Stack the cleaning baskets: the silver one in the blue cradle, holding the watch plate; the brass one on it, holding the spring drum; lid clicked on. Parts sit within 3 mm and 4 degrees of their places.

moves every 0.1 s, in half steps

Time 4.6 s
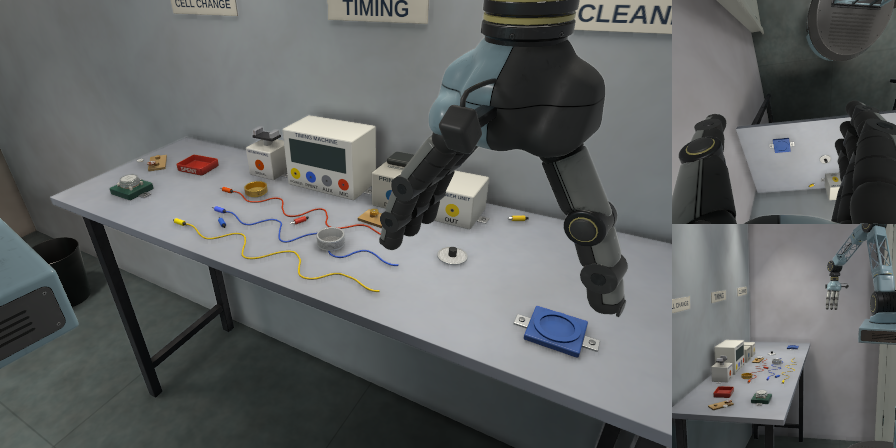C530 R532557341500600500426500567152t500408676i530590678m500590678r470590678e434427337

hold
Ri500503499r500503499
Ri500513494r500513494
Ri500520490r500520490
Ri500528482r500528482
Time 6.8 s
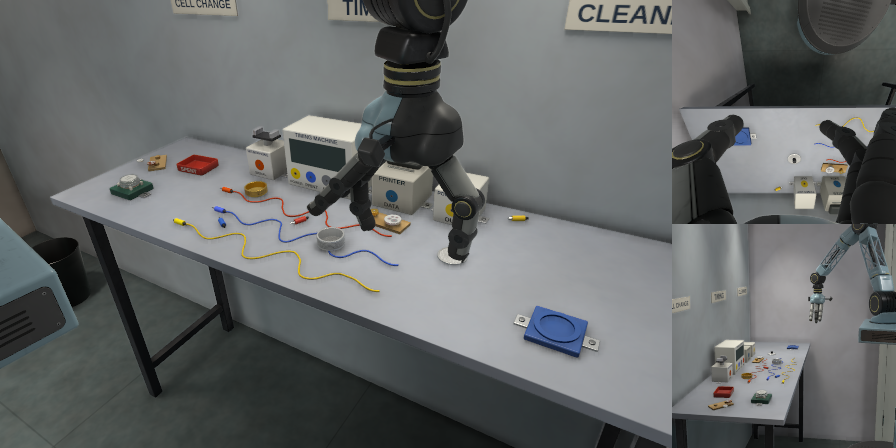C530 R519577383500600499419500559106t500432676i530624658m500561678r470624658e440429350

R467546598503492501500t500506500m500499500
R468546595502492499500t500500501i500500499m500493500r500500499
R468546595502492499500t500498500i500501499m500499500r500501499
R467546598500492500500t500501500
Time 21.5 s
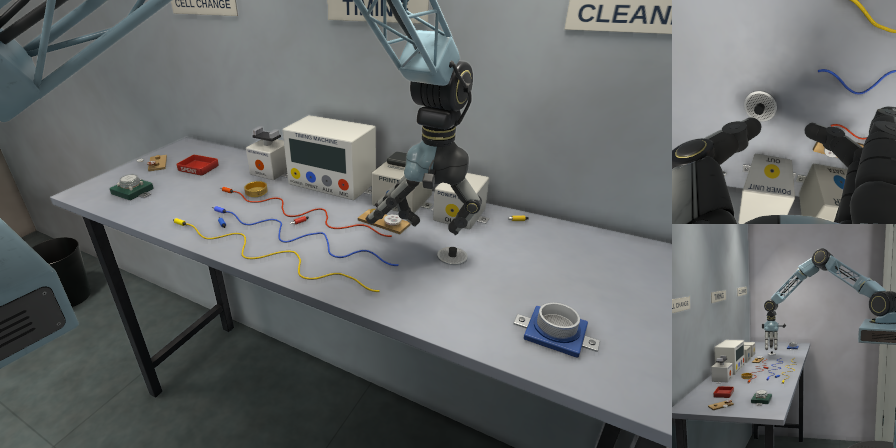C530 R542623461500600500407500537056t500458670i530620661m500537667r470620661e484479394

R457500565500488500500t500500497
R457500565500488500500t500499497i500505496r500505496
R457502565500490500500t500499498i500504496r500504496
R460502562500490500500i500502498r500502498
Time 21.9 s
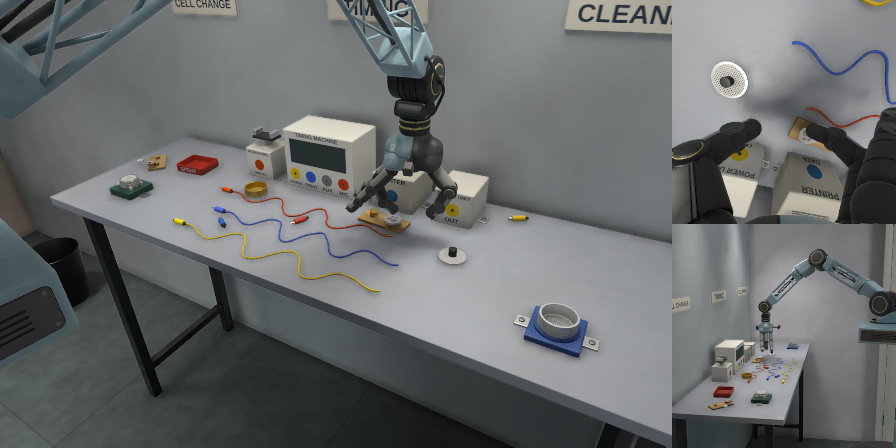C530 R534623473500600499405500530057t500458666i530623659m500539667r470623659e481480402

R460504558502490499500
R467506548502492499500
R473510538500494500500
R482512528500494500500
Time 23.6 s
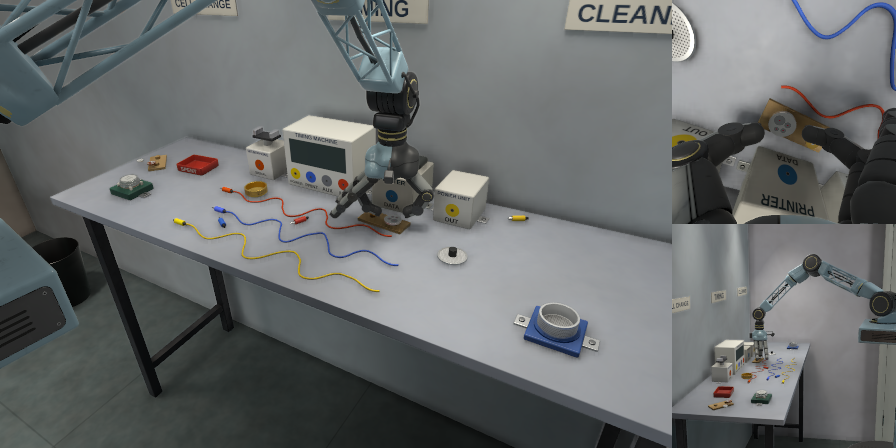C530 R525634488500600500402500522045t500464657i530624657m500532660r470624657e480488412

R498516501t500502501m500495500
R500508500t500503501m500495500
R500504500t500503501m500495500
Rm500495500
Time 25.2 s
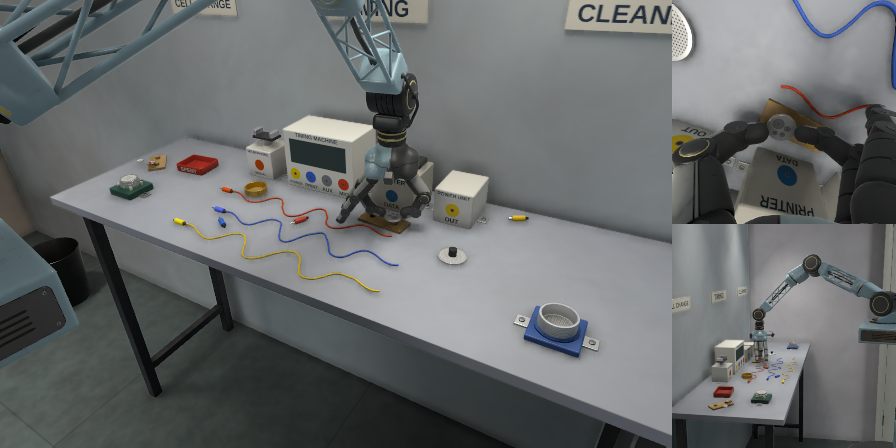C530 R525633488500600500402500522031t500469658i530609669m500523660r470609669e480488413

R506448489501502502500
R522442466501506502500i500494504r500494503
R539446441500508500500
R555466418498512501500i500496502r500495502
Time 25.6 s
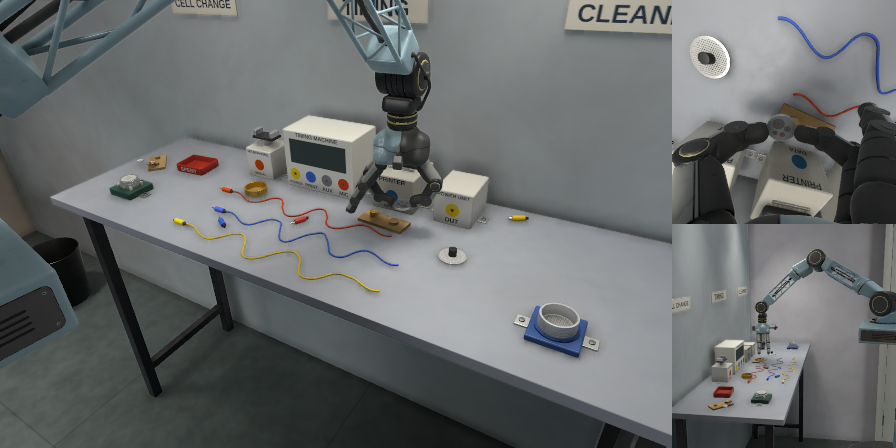C530 R530622479500600500403500526031t500469658i530603673m500523660r470602673e479480406

R561486407498514501500i500499500
R564500403500514500500
R564500403500516500500i500499500
R562498404500518500500
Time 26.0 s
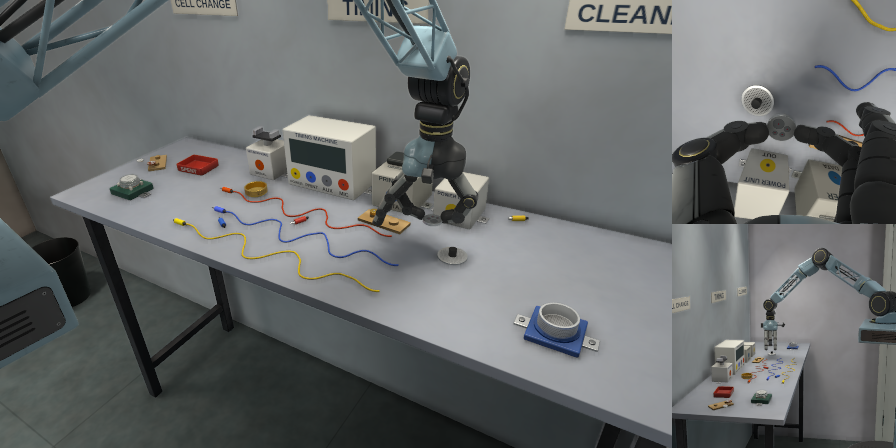C530 R544621459500600500407500537031t500469658i530601673m500523660r470600673e484478394

R562500404500518500500
R564500403500518500500
R563500401498518501500
R564500403498518501500
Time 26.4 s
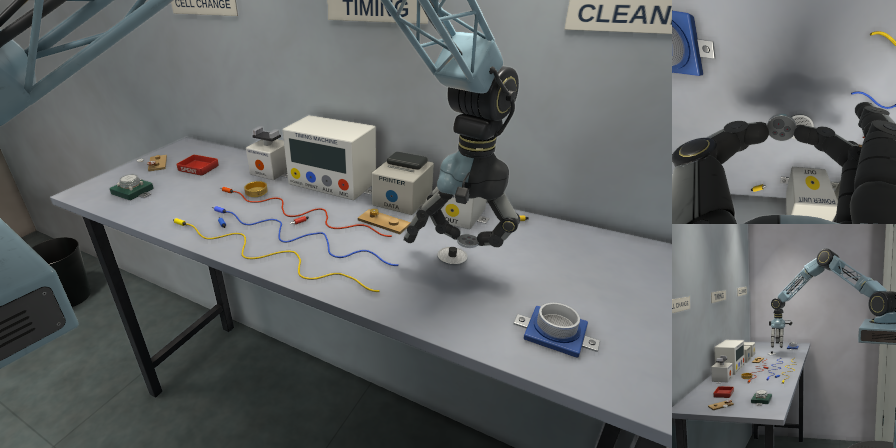C530 R557621439499600500413500549031t500469658i530600674m500523660r470600673e488478382

R564500403499518498500
R562500404499518498500
R562500404500518500500
R562500404500516500500
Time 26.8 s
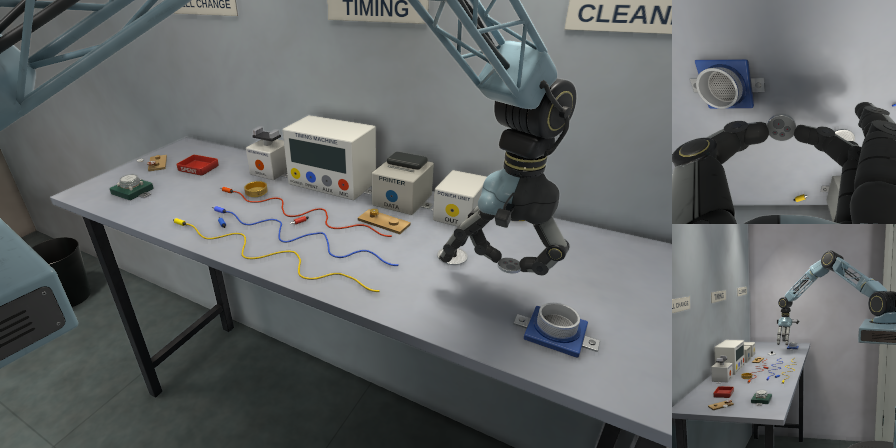C530 R568621421500600500419500558031t500469658i530600674m500523660r470600673e491481372

R562502404500514500500
R555504414499512498500
R547508428499512498500
R533512452499508498500
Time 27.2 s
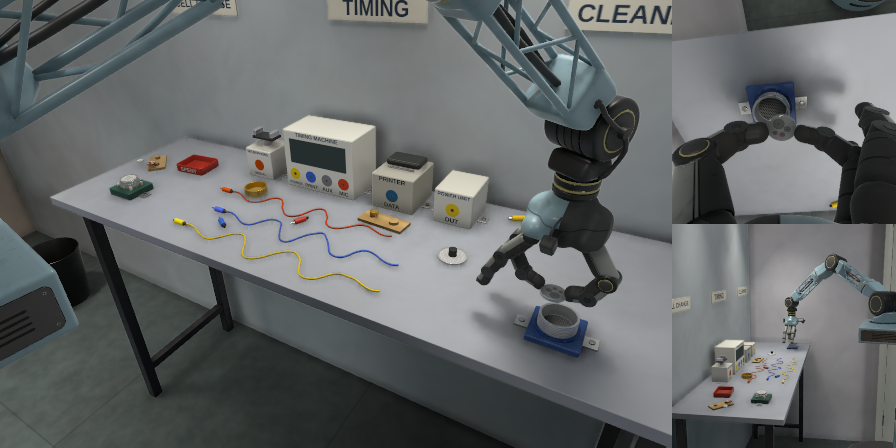C530 R581622402500600500425500567031t500469658i530600674m500523660r470600673e495485363

R518516472500504500500
R508510488500502500500
hold
hold
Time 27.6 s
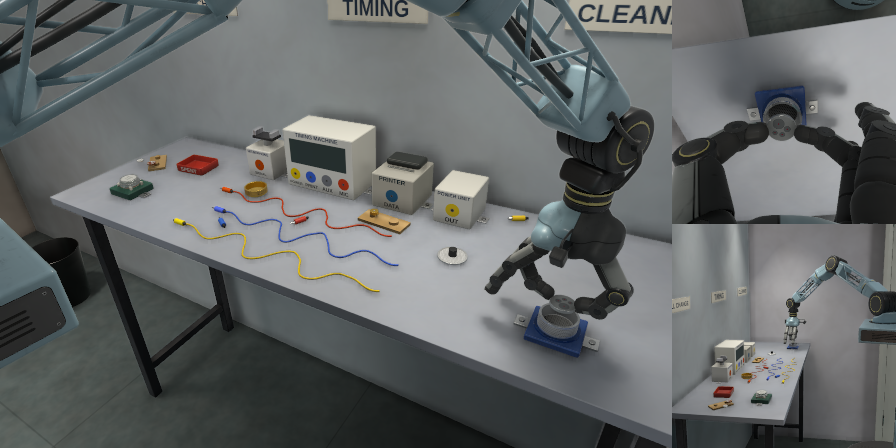C530 R582624399500600500426500568031t500469658i530600674m500523660r470600673e496488361

hold
hold
R501506502
R501514502
R501520502
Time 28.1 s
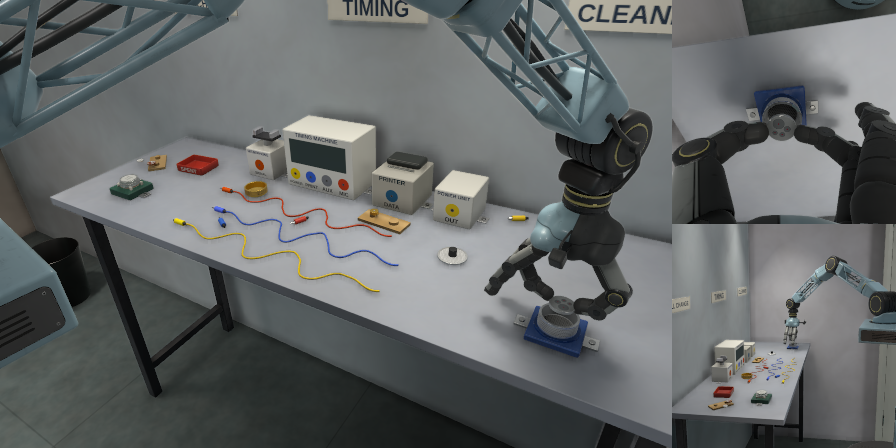C530 R582626399500600500426500568031t500469658i530600674m500523660r470600673e497489361

R500522500
R500516500
R500512500
R500506500
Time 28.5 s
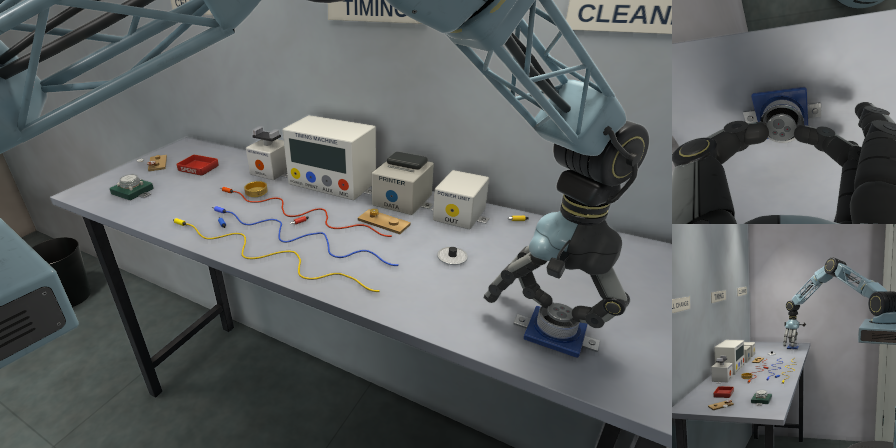C530 R583629400500600500426500567031t500469658i530600674m500523660r470600673e498491362

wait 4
Rt500502499m500497499
Rt500501500m500499500
Rt500499500m500501500
hold
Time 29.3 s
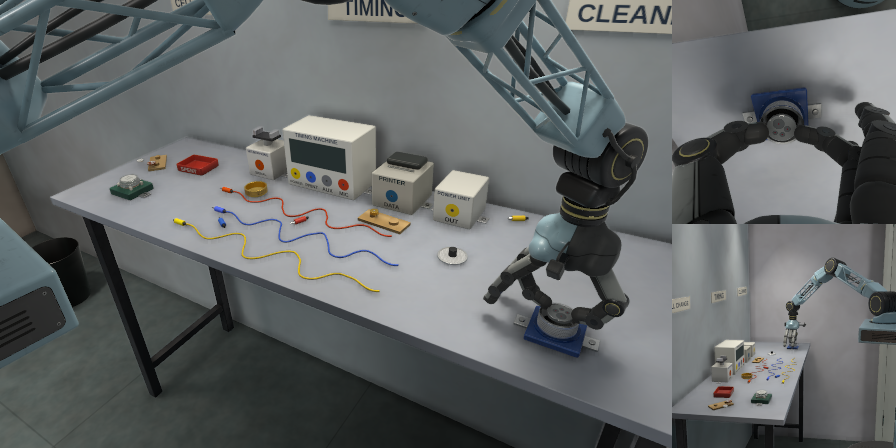C530 R583630400500600500426500567031t500469658i530600674m500523661r470600673e498491362

Rt500498500m500502500
Rt500499500i500510494m500504500r500510494
Rt500501500i500517490r500514491
Rt500502500i500519487r500515491
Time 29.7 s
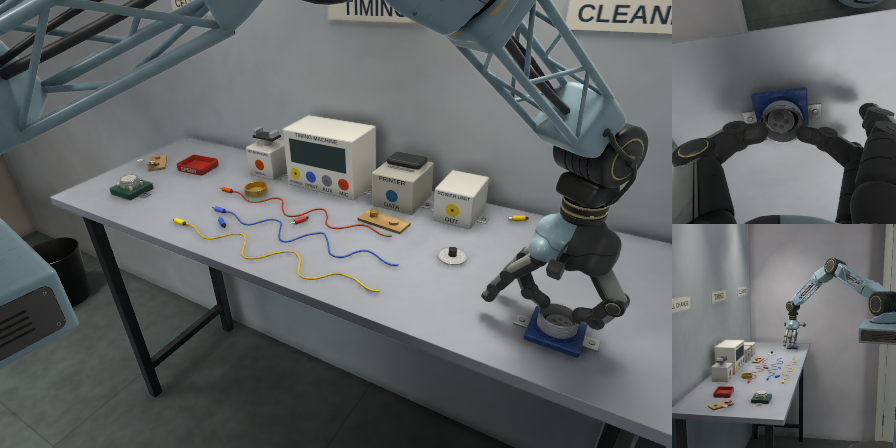C530 R583630400500600500426500567035t500468658i530604671m500525661r470604671e498491362

Rt500503500i500514490r500511493
Ri500509493r500508494
Ri500506495r500508494
Rr500507494
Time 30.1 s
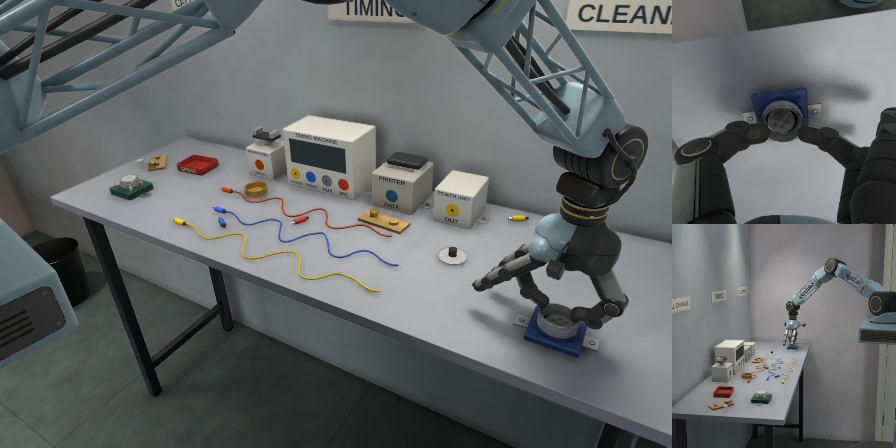C530 R583630400500600500426500568033t500470658i530624658m500527661r470619661e498491362

R500492500r500505496
R500480500i500503497
R498470501
R498466501
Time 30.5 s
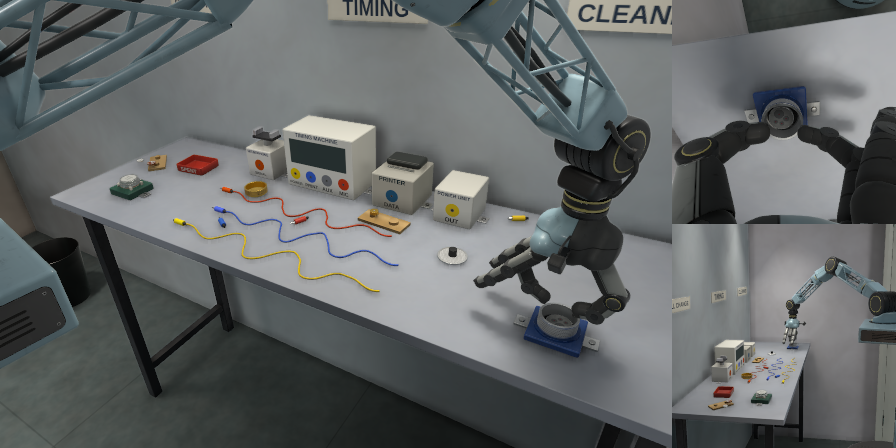C530 R582626400500600500426500568033t500471658i530622660m500527661r470624657e497489361

R500474500
R500488500i500504496
hold
hold
Ri500503497
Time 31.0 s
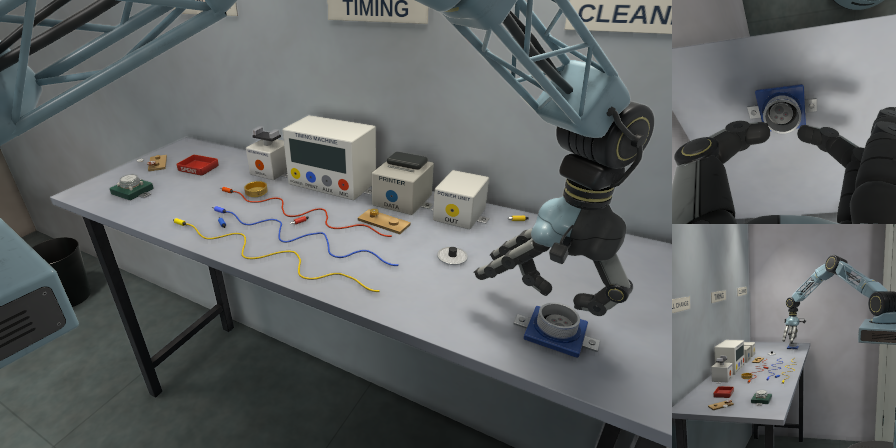C530 R582623400500600500426500568033t500471658i530622659m500527661r470624657e496487361

hold
Ri500503497
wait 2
Rt500498502m500503502
Rt500486512i500503497m500516512
Rt500463520m500539519
Rt500448517m500549516
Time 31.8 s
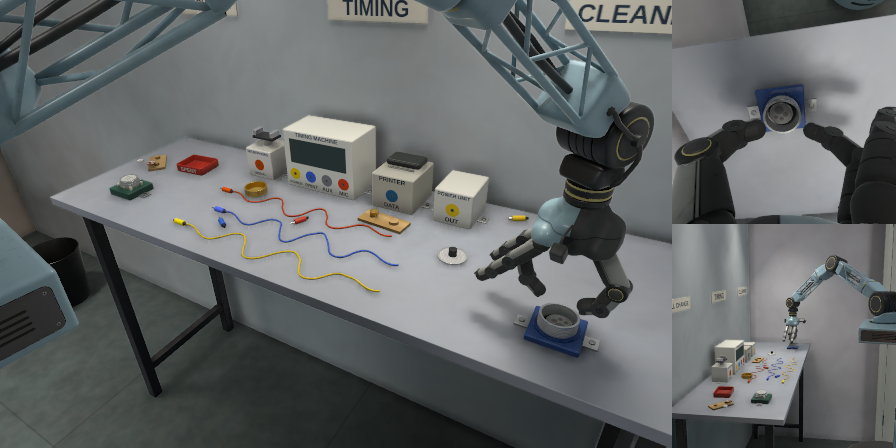C530 R582623400500600500426500568061t500459669i530620661m500543673r470624657e496487361

Rt500450507i500503497m500543507
Rm500526499
Rt500483497m500515498
Rt500494498i500503497
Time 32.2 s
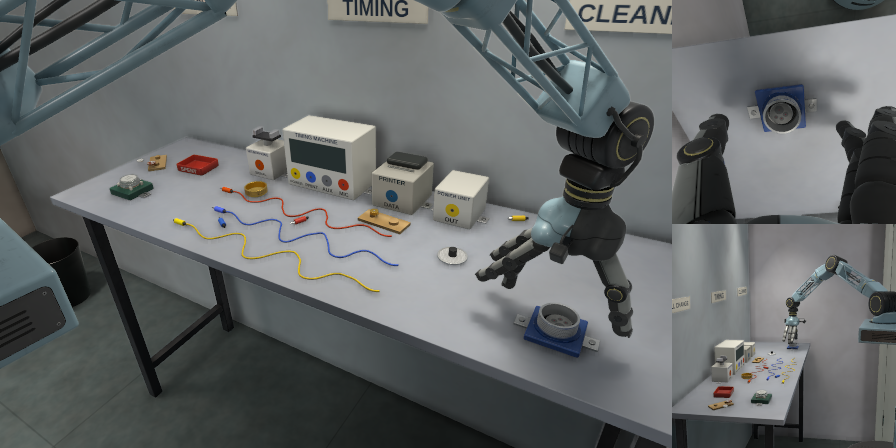C530 R582623400500600500426500568151t500411677i530619662m500585679r470624657e496487361

Rm500504499
R495498504i500503497
R489498509i500507494
R477500521
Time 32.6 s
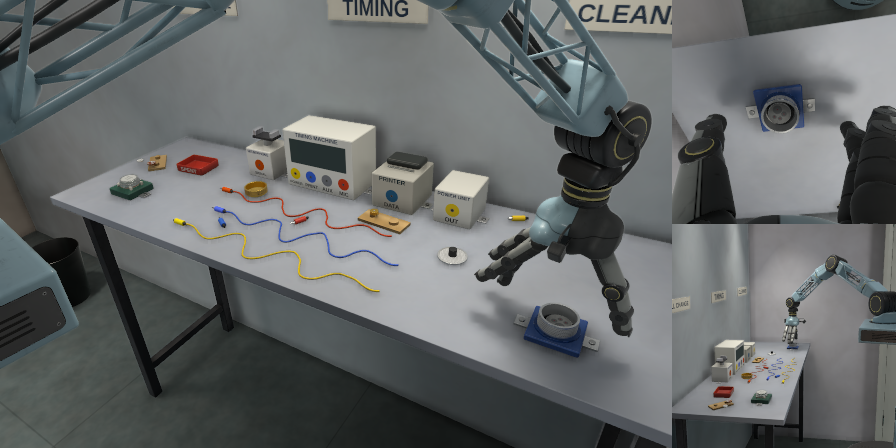C530 R581623400500600500426500568152t500408676i530618663m500590678r470624657e496486362

R463500534
R449500547
R439502554
R443510550
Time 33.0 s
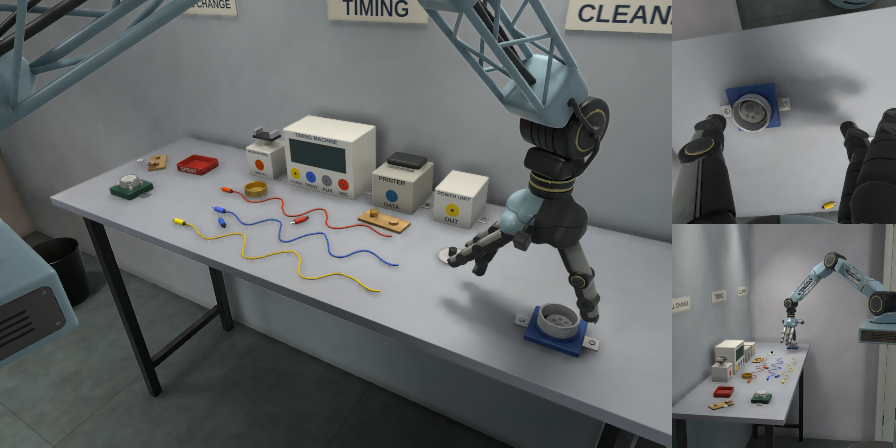C530 R573623408500600500426500568152t500408676i530625657m500591678r470624657e492481367

R461524535
R478532519
R492528506
R496518502
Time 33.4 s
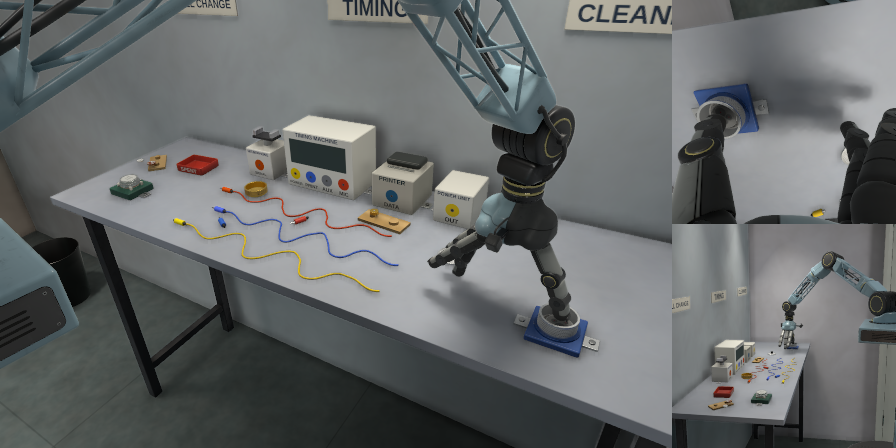C530 R566628414500600500426500568152t500408676i530625657m500591678r470624657e492482370

R498512501
R500506500
hold
hold
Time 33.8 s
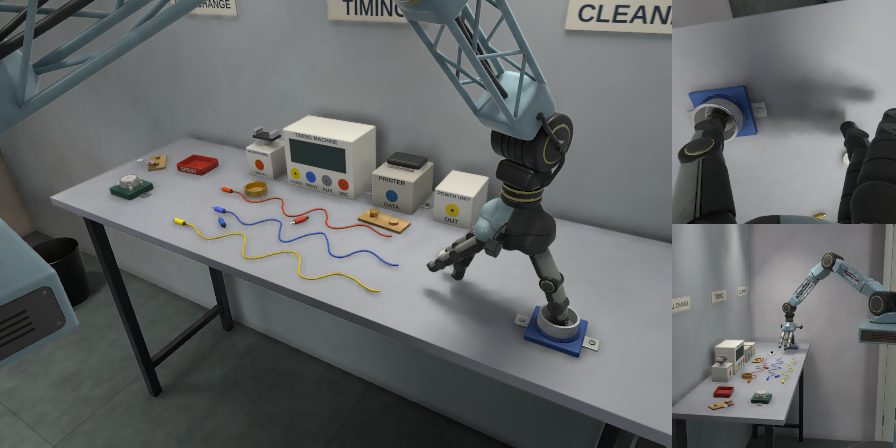C530 R566630414500600500426500568152t500408676i530625657m500591678r470624657e493483371

R496500500
hold
hold
R500498500
R500496500
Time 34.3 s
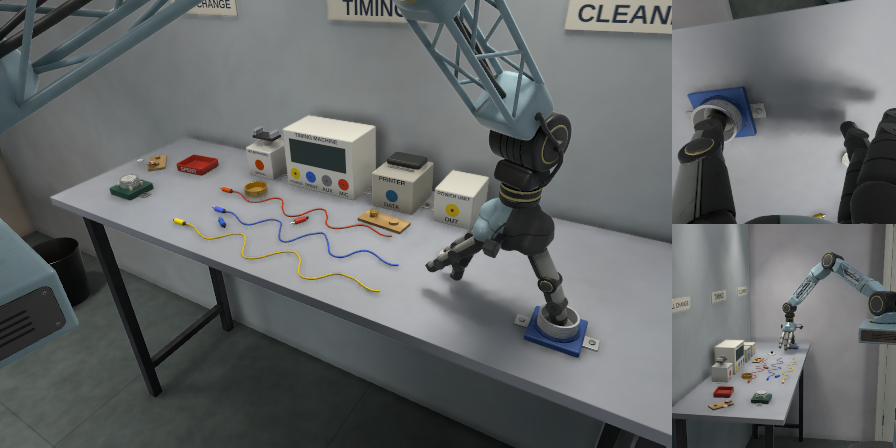C530 R565630414500600500426500567152t500408676i530625657m500591678r470624657e492482370

R498486501
R498474501
R500468500
R500470500
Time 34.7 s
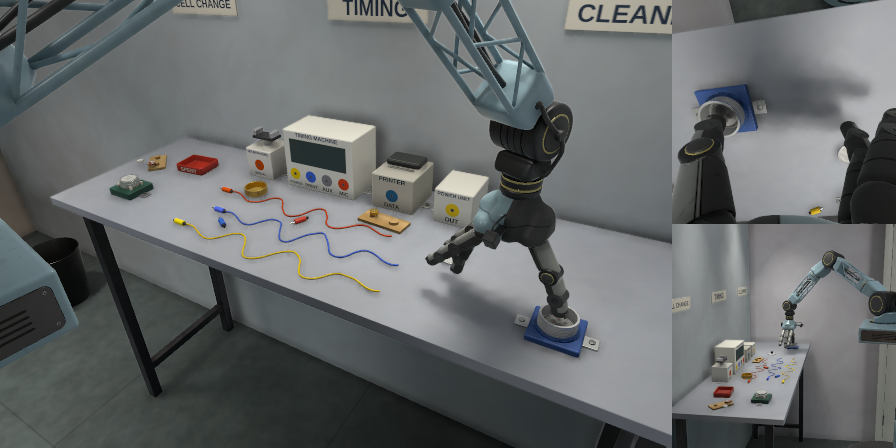C530 R565626414500600500426500567152t500408676i530625657m500591678r470624657e491480370

R500478500
hold
hold
hold
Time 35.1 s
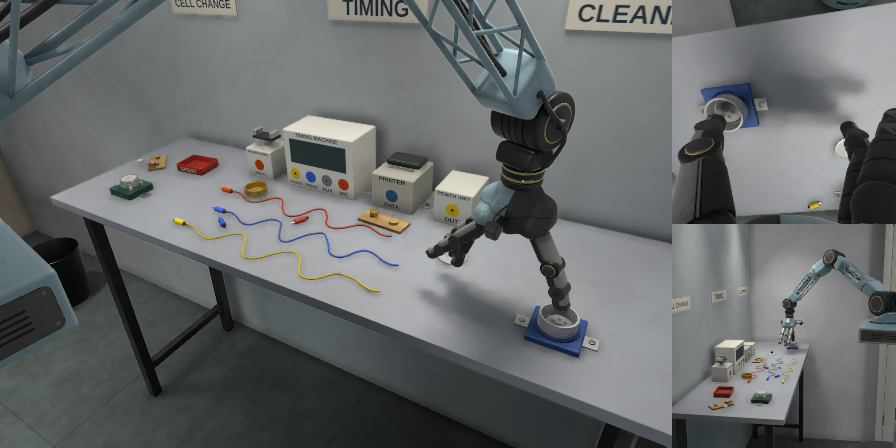C530 R565623414500600500426500567152t500408676i530625657m500591678r470624657e490478369

hold
hold
R495490504t500503500m500496500
R488482512t500507500m500493500
R470480531t500510500m500490500e481476522
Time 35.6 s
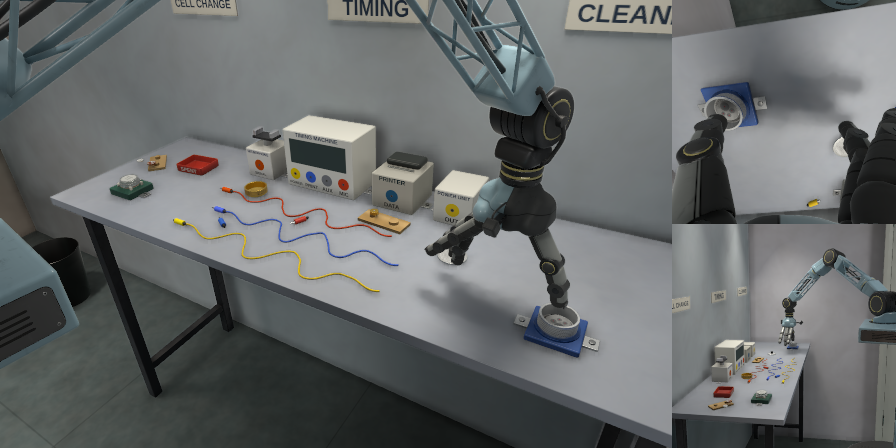C530 R564621415500600500426500568152t500411676i530625657m500587678r470624657e489476370

R450488549t500511500m500490500e476472535
R432494568t500510500m500490500
R420498576t500508500m500490500
R418498581t500507499m500489499
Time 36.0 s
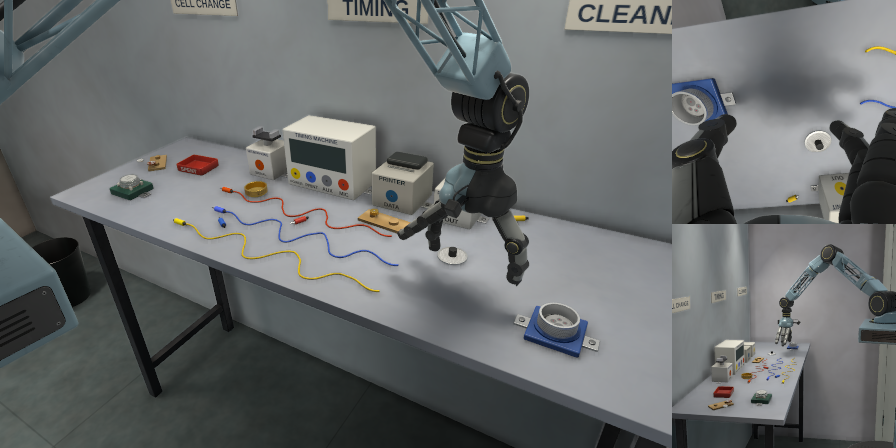C530 R554620426500600500426500568130t500422677i530625657m500575678r470624657e484471378

R418500581t500506499m500489499
R420500580t500506499m500489500
R420500580t500507500m500494501
R418500581t500508500m500494501
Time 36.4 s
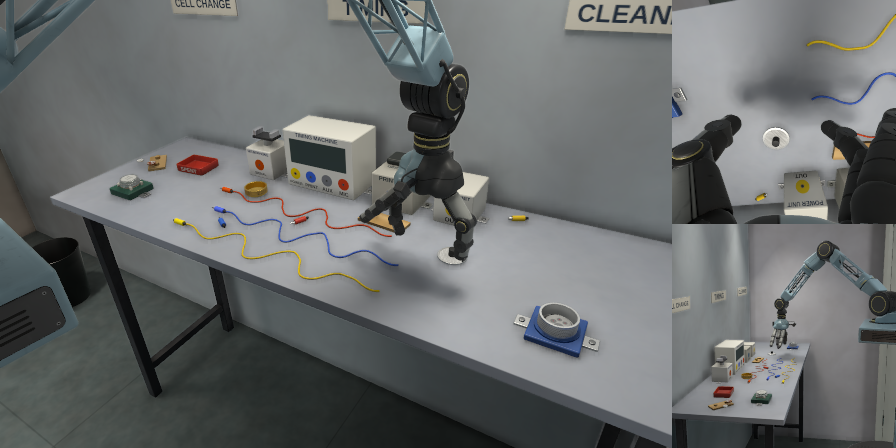C530 R537620443500600500426500568111t500429676i530625657m500563678r470624657e477466390

R418500581t500509500m500496500
R417500579t500506500m500500499
R419500578t500500501i500499501m500495500r500499501
R420502580t500498500i500500499m500499500r500501500
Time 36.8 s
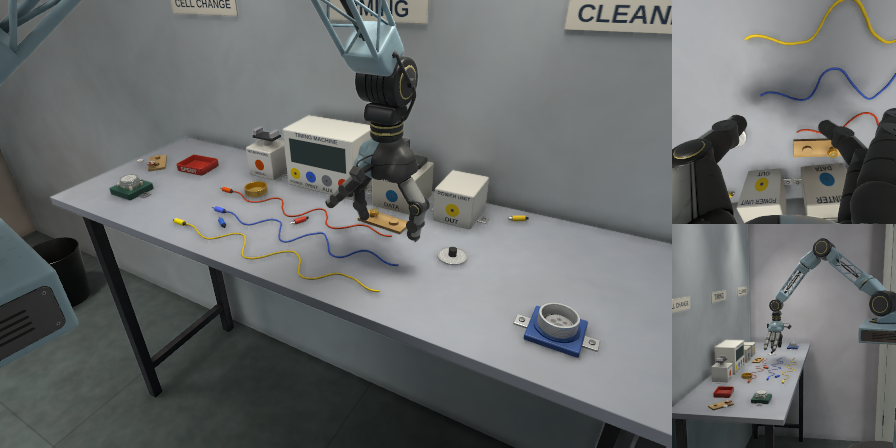C530 R518620461500600500426501568099t500436676i530625657m500559678r470624657e470464401

R420502580t500501500
R417500579i500501499
R417500579t500505500i500502498m500495500r500498502
R418500581t500502500i500504496m500501500r500499500
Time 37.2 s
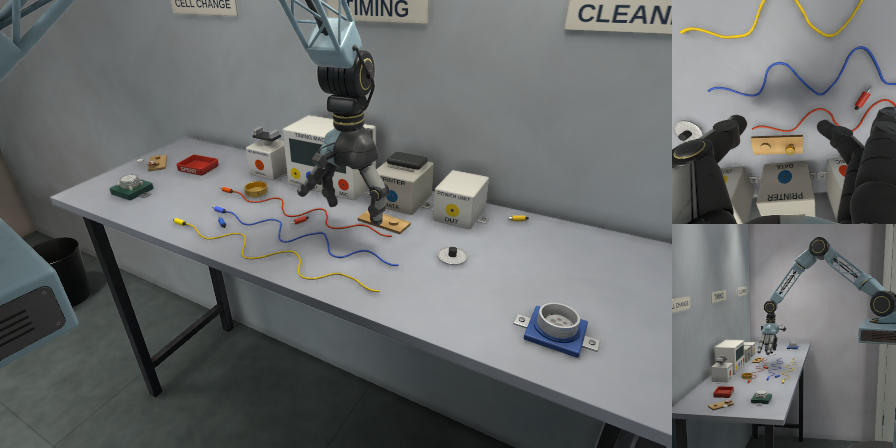C530 R501620478500600500426501568096t500437676i530621660m500557678r470625657e462464413

R418500581i500503497m500499500
R418500581t500502500i500505496m500503500r500501499
R419500578i500503497
R420500580i500504496
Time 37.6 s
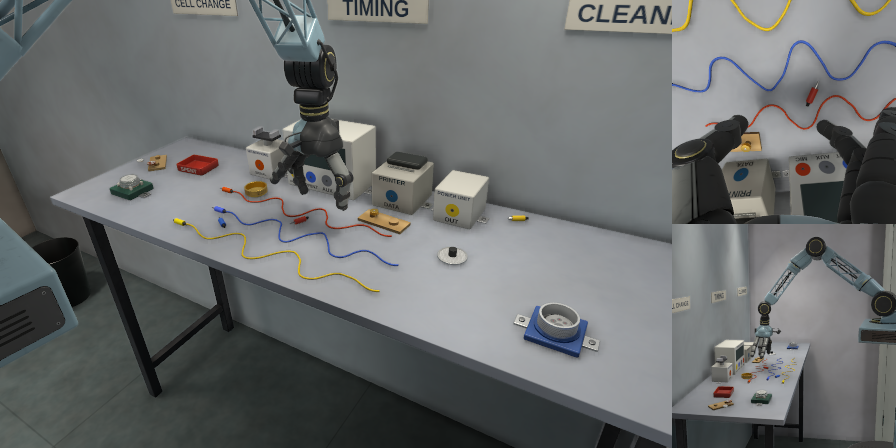C530 R484620495500600499426501568095t500439676i530623658m500557678r470625656e453465424

R420500580
R418500581i500501499
R420500580
R419502578
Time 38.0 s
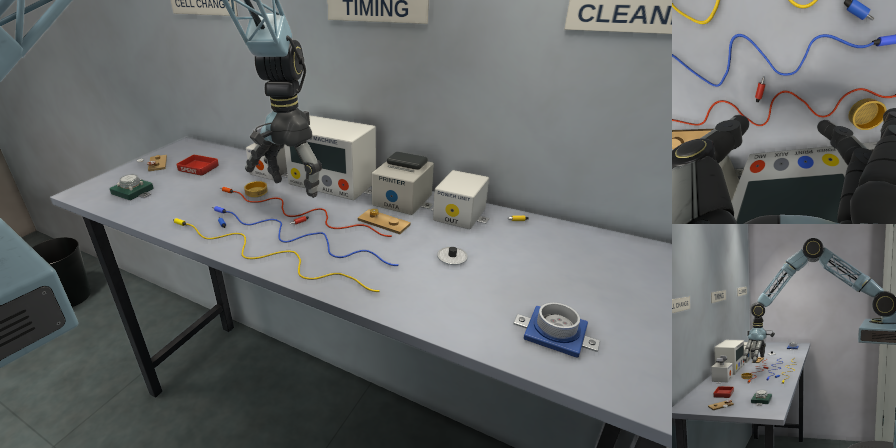C530 R469620510500600499426501568095t500439676i530625657m500557678r470625657e444468435

R419502578
R418500581
R420500580
R428506570
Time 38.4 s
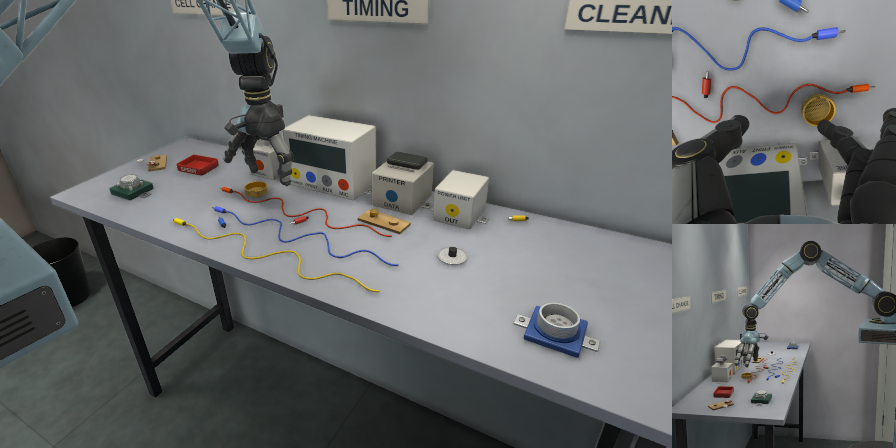C530 R450621529500600499426501568095t500440676i530624657m500557678r470625657e435473445

R440508558503500501500
R458514539
R476514524
R492510510
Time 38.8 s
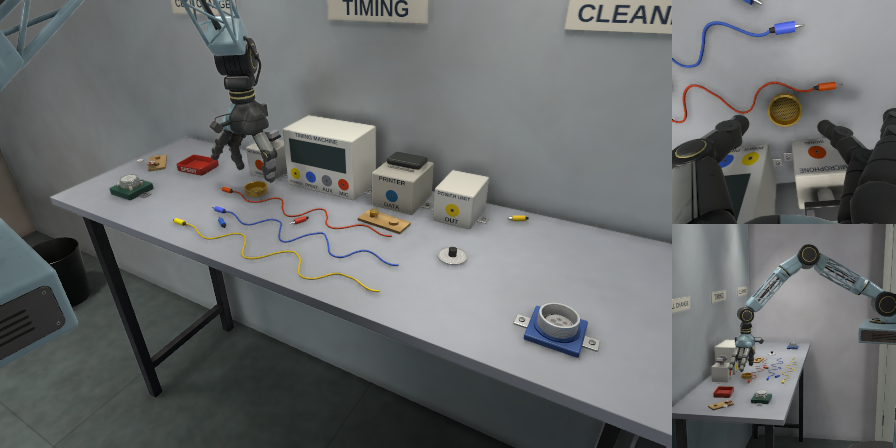C530 R440623538500600500426500568095t500440676i530624657m500558678r470625657e430478451

hold
hold
hold
hold
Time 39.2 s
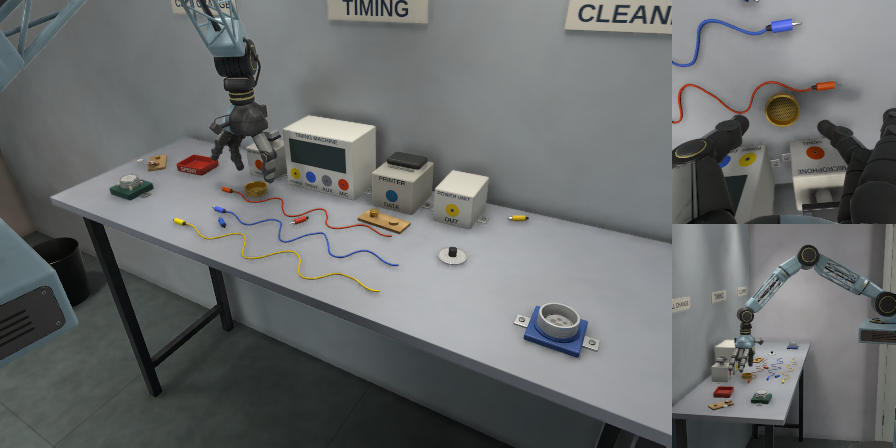C530 R440624538500600500426500568095t500440676i530624657m500558678r470625657e430478451

R499506498t500501500m500498500
R498514496t500505500m500495500
R499526494
R499532494m500495500
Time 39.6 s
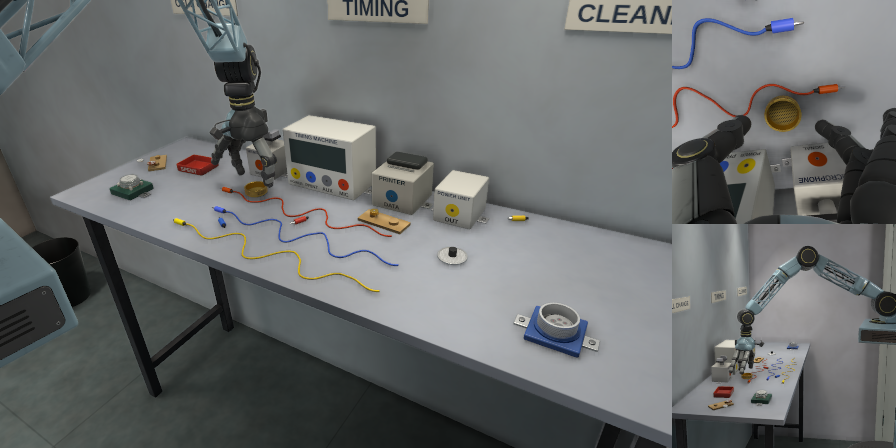C530 R440626538500600500426500568089t500442676i530624657m500554678r470625657e430480452

R498532496m500495500
R499528498t500502500m500495500
R500520500t500503500m500495500
R502512499t500504500m500495500
